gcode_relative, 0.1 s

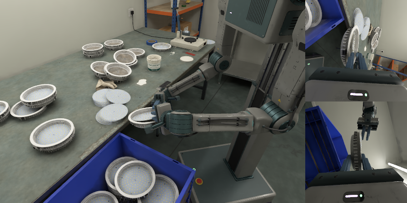R 463 -51 822, 46 87 18, 8 -24 97, 31. L 490 71 900, 24 -83 -51, 10 -50 86, 12. Camera 607 657 1412, -15 -79 -59, -98 19 -1

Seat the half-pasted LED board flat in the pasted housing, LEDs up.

T1 G91 G1 X0.0 Y0.0 Z0.0 A0.0 B0.0 C0.0 S0.0
T2 G91 G1 X-2.0 Y8.4 Z7.4
